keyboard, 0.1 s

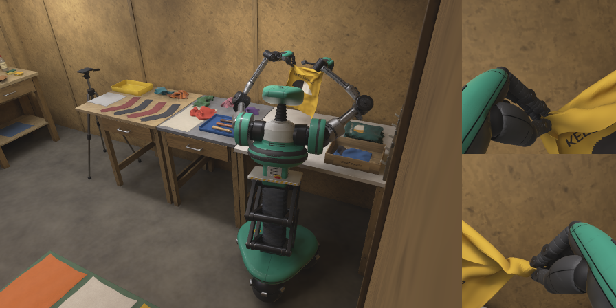R 548 713 2077, 25 81 53, 43 -58 69, 0, tips 12 46 124, 23 49 125, 2 47 125, -13 47 122, -27 49 110. L 378 712 2239, 49 81 32, -64 59 -50, 0, tips 16 -37 125, 22 -52 126, 5 -51 127, -13 -47 122, -28 -49 109. Base. Camera 1164, -3 53 85, 100 5 0

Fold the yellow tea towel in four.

-
